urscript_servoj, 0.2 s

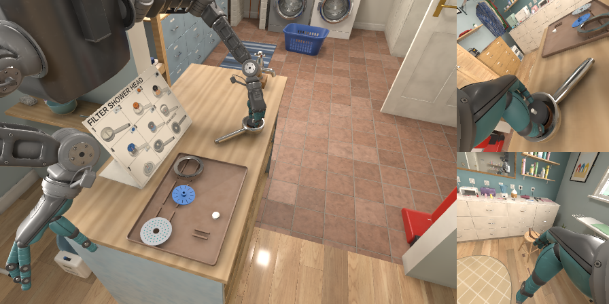R joints -22 116 -4 143 -116 97 13, 312 -455 267, 32 -24 -92, -50 -86 5, 96, tips 15 -12 123, 21 106 124, 4 106 125, -13 107 122. L joints 47 78 -86 96 117 -26 -62, 435 390 45, 0 0 -100, -63 78 0, 34, tips 15 -11 124, 15 -76 125, 7 -44 67, -10 -41 60. Torso joints 589. Base. Camera 696 -547 784, -27 67 -69, 93 38 0
servoj([-0.3837, 2.0262, -0.0637, 2.5008, -2.0182, 1.6845, 0.2182]) # right
rq_move(0) # right
set_thumb([0.015, -0.012, 0.123]) # right
set_index([0.021, 0.106, 0.124]) # right
set_middle([0.004, 0.106, 0.125]) # right
set_ring([-0.013, 0.107, 0.122]) # right
servoj([0.8224, 1.3571, -1.5034, 1.6686, 2.0377, -0.4508, -1.0876]) # left
rq_move(165) # left
set_thumb([0.015, -0.011, 0.124]) # left
set_index([0.015, -0.076, 0.125]) # left
set_middle([0.007, -0.044, 0.067]) # left
set_ring([-0.010, -0.041, 0.060]) # left
set_torso([0.589])
set_base([0.000, 0.000, 0.0000])

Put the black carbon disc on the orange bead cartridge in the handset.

servoj([0.8226, 1.3585, -1.5023, 1.6698, 2.0376, -0.4521, -1.0873]) # left
rq_move(204) # left
set_thumb([0.015, -0.015, 0.124]) # left
set_index([0.015, -0.072, 0.124]) # left
set_middle([0.007, -0.044, 0.068]) # left
set_ring([-0.010, -0.041, 0.059]) # left
set_base([0.000, 0.000, 0.0002])
